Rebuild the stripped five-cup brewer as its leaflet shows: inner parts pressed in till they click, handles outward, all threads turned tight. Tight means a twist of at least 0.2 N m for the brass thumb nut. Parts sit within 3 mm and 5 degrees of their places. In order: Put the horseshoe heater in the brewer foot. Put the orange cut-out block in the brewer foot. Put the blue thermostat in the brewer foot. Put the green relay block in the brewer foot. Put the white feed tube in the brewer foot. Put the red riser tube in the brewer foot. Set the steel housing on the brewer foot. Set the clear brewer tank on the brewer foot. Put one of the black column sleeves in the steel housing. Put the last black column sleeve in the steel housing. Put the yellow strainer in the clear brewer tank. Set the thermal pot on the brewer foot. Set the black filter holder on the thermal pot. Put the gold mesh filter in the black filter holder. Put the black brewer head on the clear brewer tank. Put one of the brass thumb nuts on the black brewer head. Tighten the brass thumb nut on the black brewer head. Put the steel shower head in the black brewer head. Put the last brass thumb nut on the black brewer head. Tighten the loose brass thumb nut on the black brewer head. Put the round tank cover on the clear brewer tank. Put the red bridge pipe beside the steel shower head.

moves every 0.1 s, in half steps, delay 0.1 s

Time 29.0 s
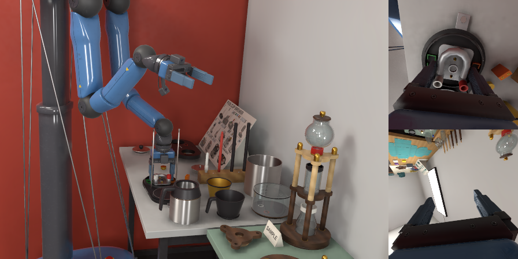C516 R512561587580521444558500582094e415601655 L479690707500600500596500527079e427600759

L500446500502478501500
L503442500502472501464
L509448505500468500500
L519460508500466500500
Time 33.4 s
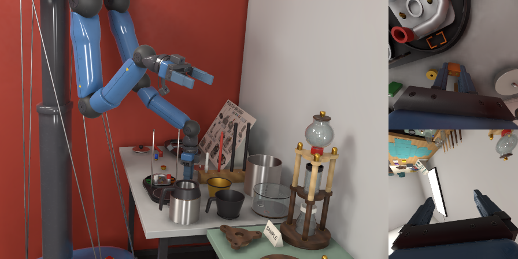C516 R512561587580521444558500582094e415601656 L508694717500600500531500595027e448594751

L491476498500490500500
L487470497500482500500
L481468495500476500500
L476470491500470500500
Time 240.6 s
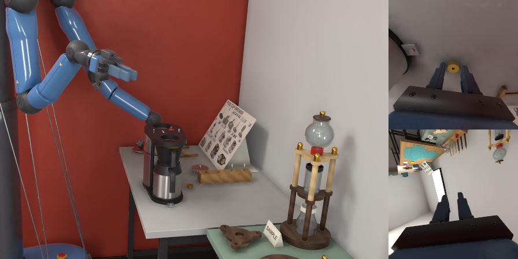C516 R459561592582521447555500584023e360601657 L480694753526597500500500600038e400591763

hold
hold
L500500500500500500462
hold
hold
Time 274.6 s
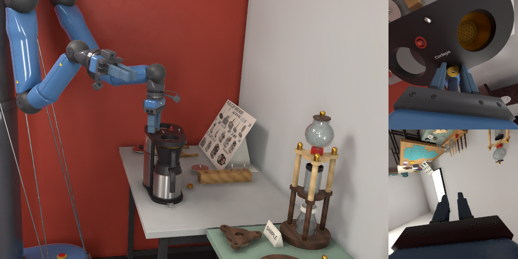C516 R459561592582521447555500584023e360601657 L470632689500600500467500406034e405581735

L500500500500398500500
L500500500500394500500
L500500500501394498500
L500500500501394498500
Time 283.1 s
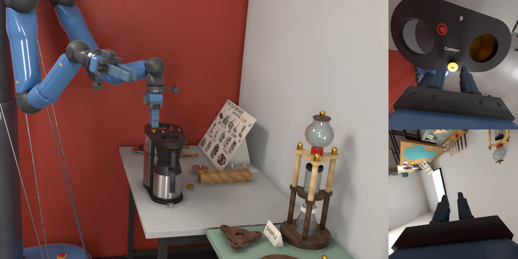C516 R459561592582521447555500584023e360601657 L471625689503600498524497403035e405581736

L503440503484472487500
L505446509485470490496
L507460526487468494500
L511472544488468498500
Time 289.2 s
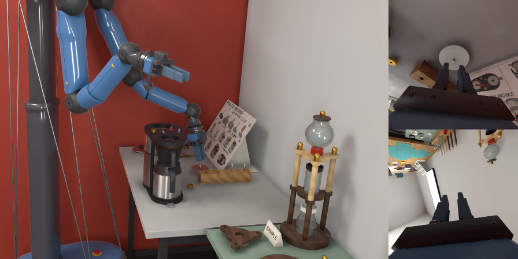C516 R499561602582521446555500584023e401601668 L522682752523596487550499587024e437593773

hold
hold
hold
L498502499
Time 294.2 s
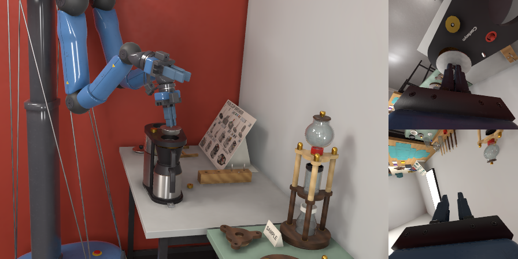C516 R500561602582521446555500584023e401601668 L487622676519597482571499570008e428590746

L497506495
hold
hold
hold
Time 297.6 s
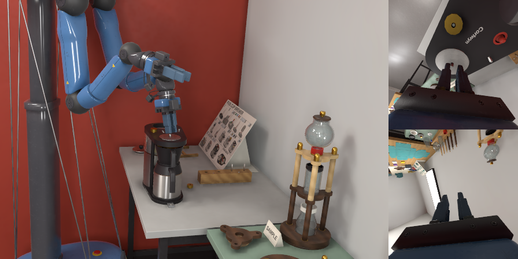C516 R500561602582521446555500584023e401601668 L489627676519596479573501569017e428591748

L528444538485522493500
L532440543483524492500
L531442545483526492500
L527448540485524493500
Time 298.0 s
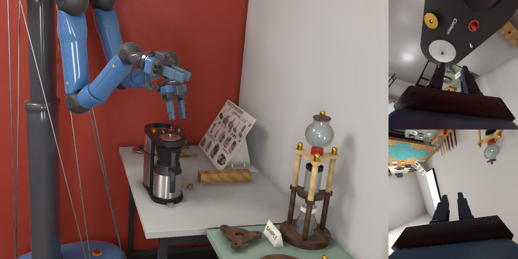C516 R500561602582521446555500584023e401601668 L494615684519592466583503556039e429592754

L524456534488518496500
L517468524490512497500
L509480515494508498500
L505490507498504499500
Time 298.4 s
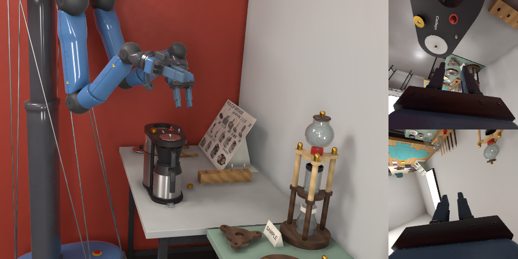C516 R500561602582521446555500584023e401601668 L499605692517587454590505543039e432593758

L502496501
hold
L498500499500500500500
L500500500
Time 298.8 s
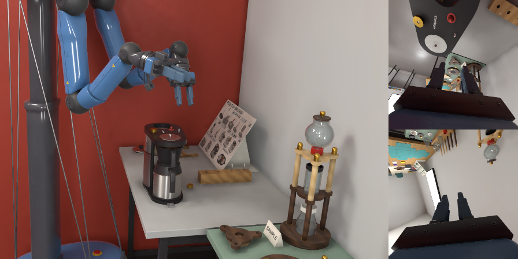C516 R500561602582521446555500584023e401601668 L500604693517587453591504541039e432593759

hold
B500501496
B500502484
B501503473
B501503473
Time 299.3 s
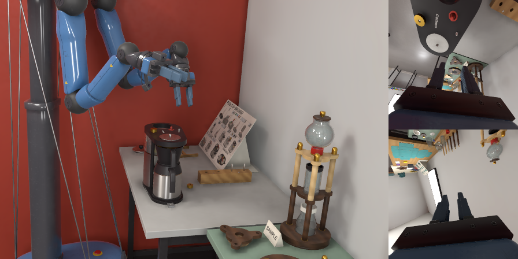C516 R496561599580521444558500582023e400601668 L499604689515587453592505538039e433593758

L498500499 B501501486
hold
hold
hold
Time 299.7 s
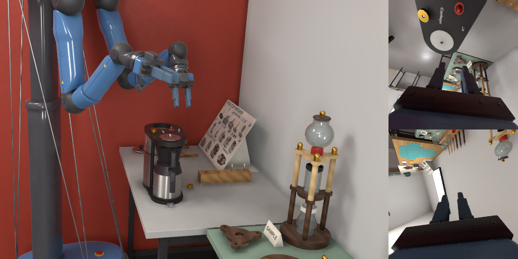C516 R491561595578521441561500580023e397601667 L498604685514587452594504535039e435593756

hold
hold
hold
hold
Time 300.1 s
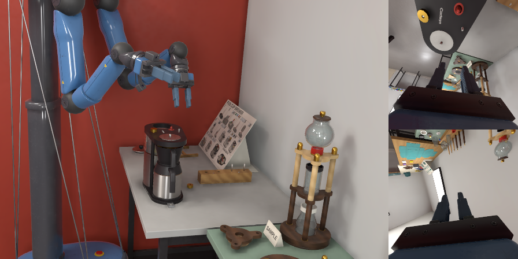C516 R491561595578521441561500580023e397601667 L498604685514587452594504535039e435593756

hold
hold
R500508500e500508500 L500508500e500508500
R500522500e500524500 L500522500e500524500
R500538500e499538502 L499538502e499538502
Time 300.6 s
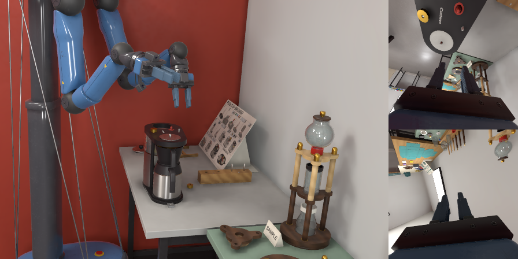C516 R491562595578521441561500580023e397601667 L498605685514587452594504535039e435593756

R500548500e495542503 L500548500e497544503
R500548500e495542503 L500548500e497542503
R500544500e496540502 L500546500e499542502
R499540502e499540502 L500540500e500540500
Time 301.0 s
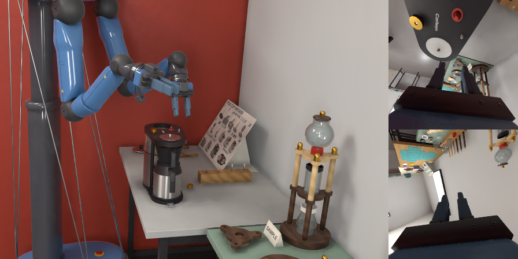C516 R491572595578521441561500580023e396610668 L498615685514587452594505535039e434602756

R499538502e500540500 L499536502e500540500
R500528500e507540495 L499528502e504538498
R500514500e509528492 L500514500e505526497
hold
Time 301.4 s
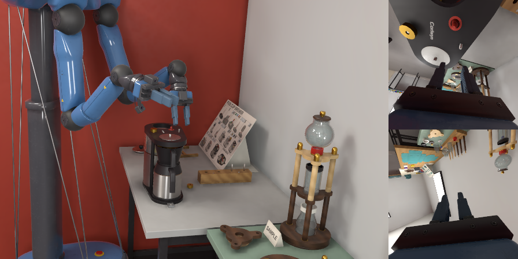C516 R491580595578521441561500580023e396619668 L498623685514587452594504535039e434611756

hold
hold
hold
L502492501
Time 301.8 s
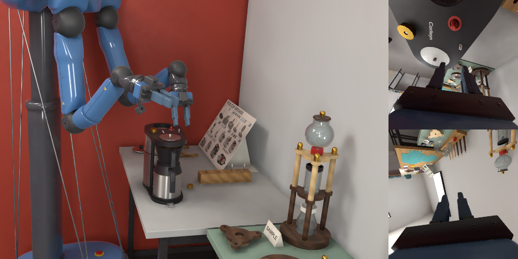C516 R491581595578521441561500580023e397620667 L498623685514587452594504535039e435612756

L506484499498502499500
L517480501495508496500
L527480504491514495500
L541484507487520494500
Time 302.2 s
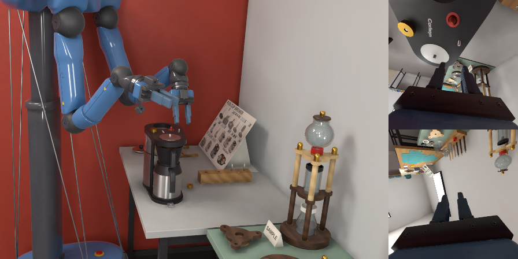C516 R491581595578521441561500580023e397620667 L500620685514586451595504532039e437611755

L551488507483524492500
L555494508482526493500
L552500508482526493500
L542516511484522495500
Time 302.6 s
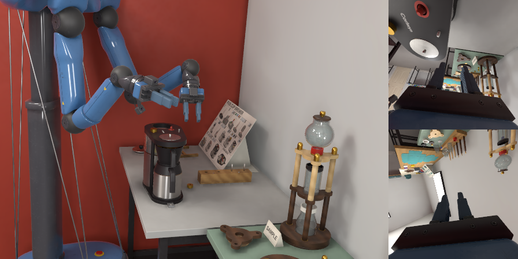C516 R491581595578521441561500580023e397620667 L508618686509580441598502518039e444609757

L531534512488518496500
L515556517493510497500
L501576518496504499500
L492590522
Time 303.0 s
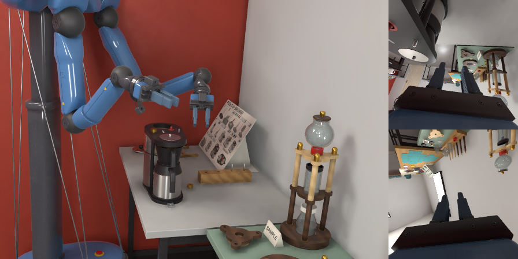C516 R491581595578521441561500580023e397620667 L517625689501573431600500501039e447608760

L488594521
L488596521
L489598520
L489598520500500500500
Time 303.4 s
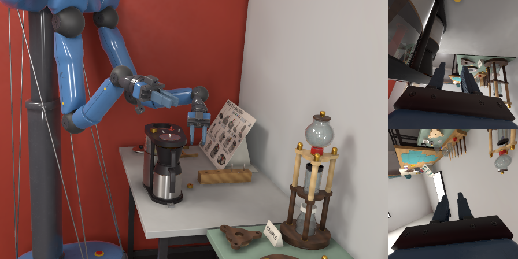C516 R491581595578521441561500580023e397620667 L515646694500572431600500500039e441611764

L488596521
L487596523
L488596521
L489586520
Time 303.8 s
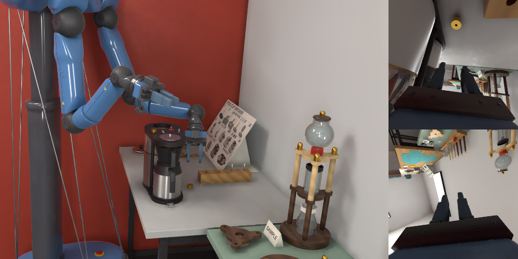C516 R491581595578521441561500580023e397620667 L513665698500572430600500500039e438613767

L492570517
L496550512
L497532507
L499516504
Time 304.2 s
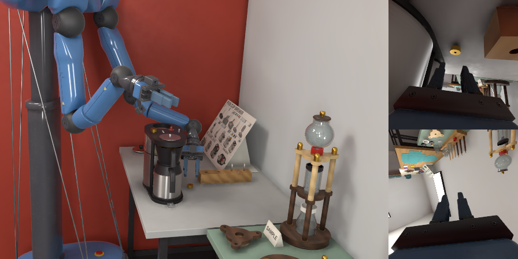C516 R491581595578521441561500580023e397620667 L511684702500572430600500500039e440612767

hold
L500498500
hold
hold
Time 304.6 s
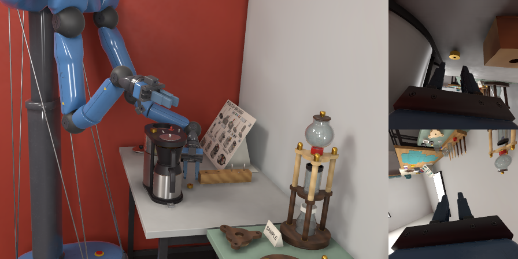C516 R491581595578521441561500580023e397620667 L511686703500572431600500500039e441612767

hold
L501498498
hold
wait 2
L500504500
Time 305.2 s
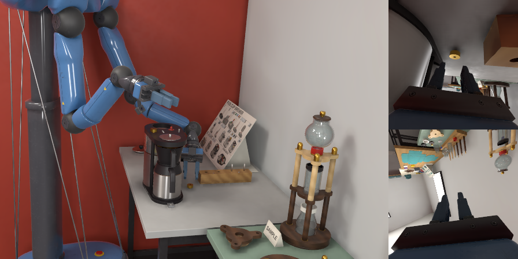C516 R491581595578521441561500580023e397620667 L511686702500572431600500500039e441612767

L500508500
L499516502
L497524500500502500500
L497526500
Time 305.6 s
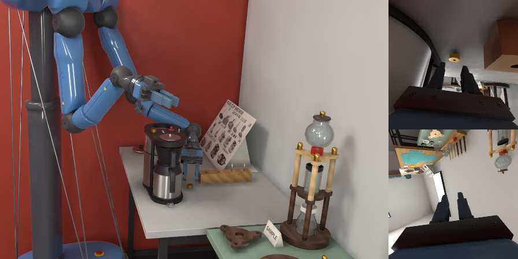C516 R491581595578521441561500580023e397620667 L511688702500572431600500500039e442611766

L500524500
L500518500
L499512502
hold
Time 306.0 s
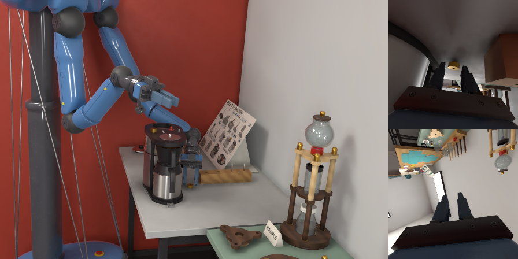C516 R491581595578521441561500580023e397620667 L510693702500572431600500500039e446609765

hold
L500500500500500500462
hold
hold
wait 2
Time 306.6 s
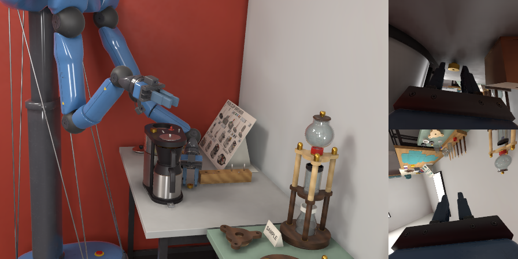C516 R491581595578521441561500580023e397620667 L510694702500572431600500500039e446609765

hold
hold
hold
L503490500500498500500
L506480499500496500500
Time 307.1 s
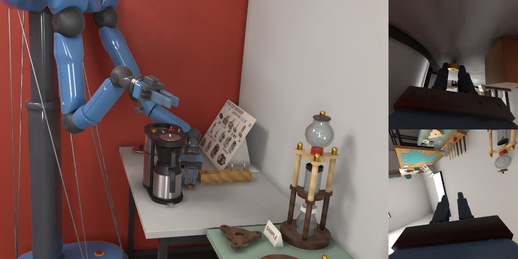C516 R491581595578521441561500580023e397620667 L510694702500572431600500500026e446609765

L510466500500490500500
L517450501500482500500
L526438503498476499500
L533432503498470499500
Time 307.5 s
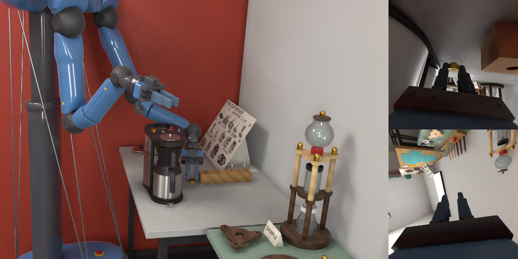C516 R491581595578521441561500580023e397620667 L513686703505572431600500508026e440612767

L536432503500466500500
L536432503500464500500
L537430504498464499500
L537430504498464499500
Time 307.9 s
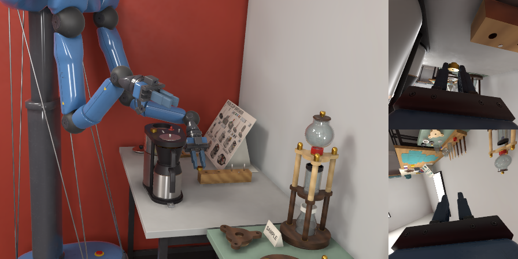C516 R491581595578521441561500580023e397620667 L521671703523572435595499532026e433615769

L537430504500464500500
L537432504499464502500
L537432504499466502500
L536432506500466500500
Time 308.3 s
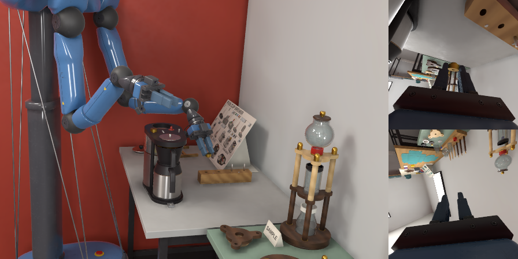C516 R491581595578521441561500580023e397620667 L529656704540572443582500557026e432616768

L536430506500464500500
L536430506500464500500
L535432508500464500500
L535430508500464500500
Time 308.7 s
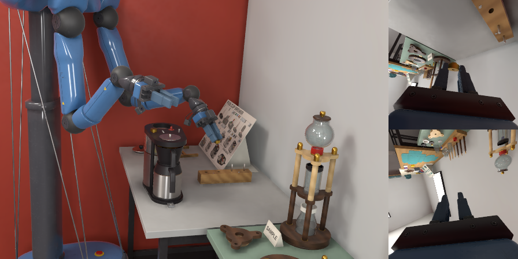C516 R491581595578521441561500580023e397620667 L537641706553572455564500577026e435614765

L535430508500464500500
L535432508500466500500
L531440507500468500500
L526448506500472500500
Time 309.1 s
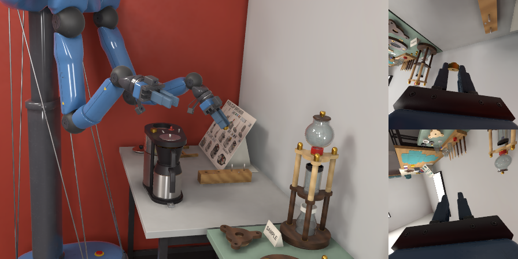C516 R491581595578521441561500580023e397620667 L545626708563572471541500591026e441610760

L517462504501482498500
L509476502501488498500
L503490503
hold
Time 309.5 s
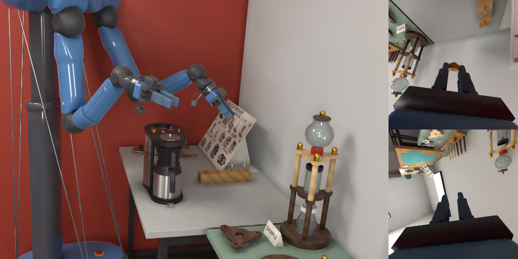C516 R491581595578521441561500580023e397620667 L549617708567572482526499596026e446607755

hold
hold
B497499500
B489496500
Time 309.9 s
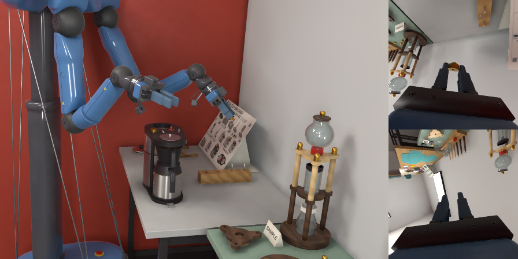C516 R491581595578521441561500580023e397620667 L549617709567572482526499597026e446607755

B478491500
B467487500
B458484499
B452482499
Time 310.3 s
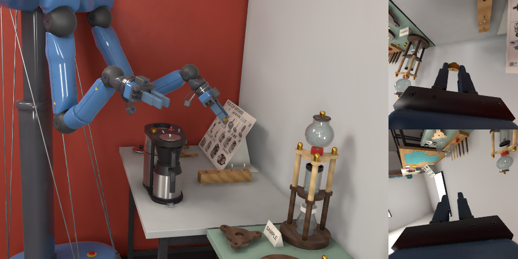C516 R481581593578521441561500580023e388620665 L539618706567572482526500597026e437607753

B448480499
B448479499
B450480499
R503500500 B455483500
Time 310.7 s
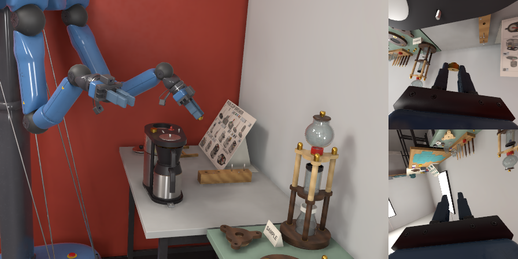C516 R455581586578521440561500579023e364620659 L513617699568572482526499596026e414607747

B462486500
B471489500
L506502502499500502500 B481492499
B492496500
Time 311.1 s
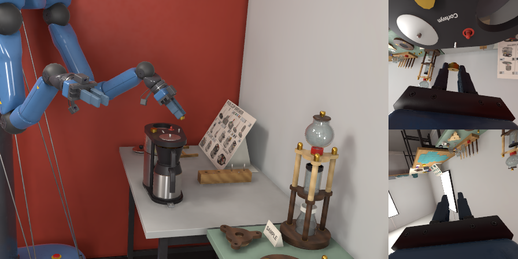C516 R439580582578520441561500579023e346620655 L498616695568571482526499596026e395607743

hold
hold
hold
hold
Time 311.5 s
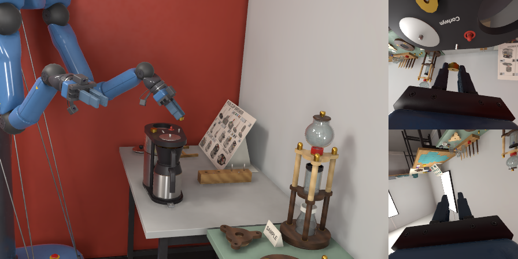C516 R438581582578521440561500579023e344620654 L497617695567572482526500596026e394607742

hold
hold
hold
hold
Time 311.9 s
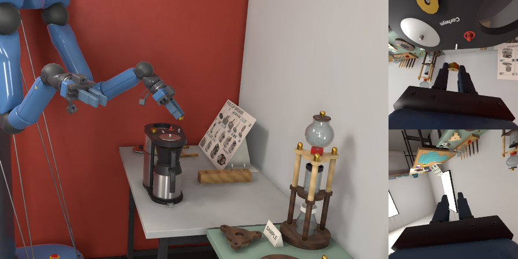C516 R437580582578521440561500579023e344620654 L496617695567572482526500596026e394607742

hold
L502508501
L499514502
L497520503
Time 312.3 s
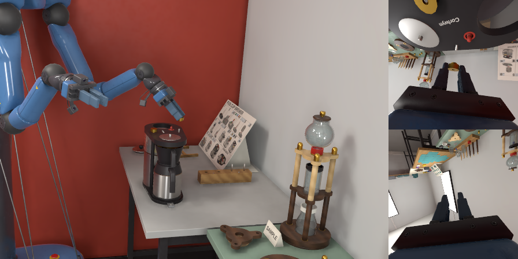C516 R438581582578521440561500579023e344620654 L497618695567572482526500596026e393607742

L500524503
L502522501
L502516501
hold
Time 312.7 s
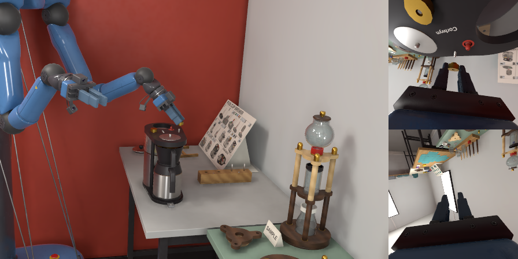C516 R438581582578521440561500579023e344620654 L497623695567572482526500596026e392608743

L499502502
hold
hold
hold
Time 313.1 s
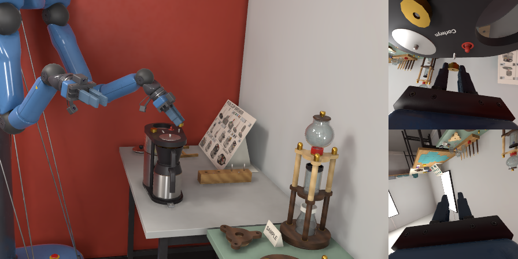C516 R438581582578521440561500579023e344620654 L497624695567572482526500596026e392608743

L500498500
L500500500
L498502499
L496508499
L496512499
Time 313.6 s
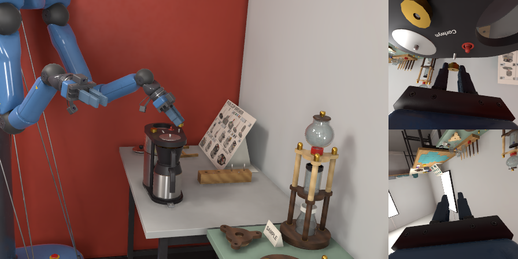C516 R438581582578521440561500579023e344620654 L497624695567572482526500596026e392608743

L496516499
L498518499
L500516500
L500510500
